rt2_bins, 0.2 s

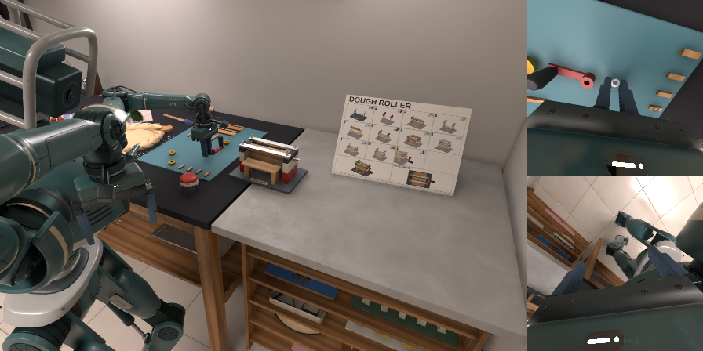R 200 -120 1133, 0 -1 -100, -84 -54 1, 110. L 268 564 936, 0 0 -100, -48 -88 0, 15. Base. Camera 469 -648 1573, 2 85 -52, 100 -2 0

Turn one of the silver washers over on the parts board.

0 128 128 128 128 128 128 0 128 127 153 128 128 128 229 128 128 128
